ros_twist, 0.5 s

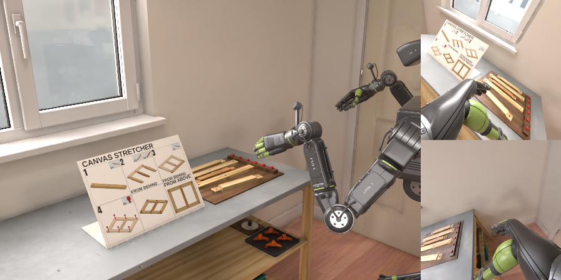R 418 -353 289, 35 71 -61, 80 -57 -20, 96, tips 15 -12 123, 21 106 124, 4 106 125, -13 107 122, -28 104 102. L 503 218 236, 46 -71 -54, -80 -59 10, 96, tips 15 12 123, 21 -106 124, 4 -106 125, -13 -107 122, -28 -104 102. Base. Camera -167 1510 712, 57 -77 -30, -81 -59 -2

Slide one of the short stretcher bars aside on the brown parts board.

right_twist: {linear: {x: 0.003, y: -0.001, z: -0.002}, angular: {x: 0.00, y: 0.00, z: 0.00}}
right_gripper: {position: 0.096}
right_thumb: {thumb_x: 0.000, thumb_y: 0.000, thumb_z: 0.000}
right_index: {index_x: 0.000, index_y: 0.000, index_z: 0.000}
right_middle: {middle_x: 0.000, middle_y: 0.000, middle_z: 0.000}
right_ring: {ring_x: 0.000, ring_y: 0.000, ring_z: 0.000}
right_little: {little_x: 0.000, little_y: 0.000, little_z: 0.000}
left_twist: {linear: {x: 0.003, y: -0.001, z: -0.001}, angular: {x: 0.00, y: 0.01, z: 0.00}}
left_gripper: {position: 0.096}
left_thumb: {thumb_x: 0.000, thumb_y: 0.000, thumb_z: 0.000}
left_index: {index_x: 0.000, index_y: 0.000, index_z: 0.000}
left_middle: {middle_x: 0.000, middle_y: 0.000, middle_z: 0.000}
left_ring: {ring_x: 0.000, ring_y: 0.000, ring_z: 0.000}
left_little: {little_x: 0.000, little_y: 0.000, little_z: 0.000}
cmd_vel: {linear: {x: 0.183, y: -0.108}, angular: {z: -0.562}}
